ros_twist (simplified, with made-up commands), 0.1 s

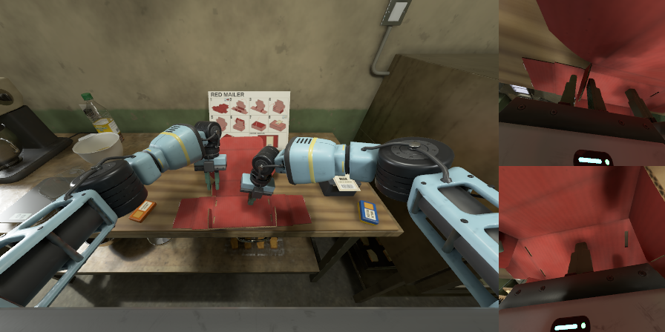R 503 -5 907, 0 22 -97, 1 -97 -22, 0. L 544 138 945, -36 -1 -93, 5 -100 0, 20. Base. Head 0 42. Camera 122 -1 1429, 74 0 -67, 0 -100 0

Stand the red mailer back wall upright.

right_twist: {linear: {x: 0.000, y: 0.000, z: 0.000}, angular: {x: 0.00, y: 0.00, z: 0.00}}
right_gripper: {position: 0.000}
left_twist: {linear: {x: 0.001, y: -0.005, z: -0.003}, angular: {x: 0.00, y: 0.00, z: 0.00}}
left_gripper: {position: 0.000}
cmd_vel: {linear: {x: 0.000, y: 0.000}, angular: {z: 0.00}}
head: {pan: 0.00, tilt: 0.00}
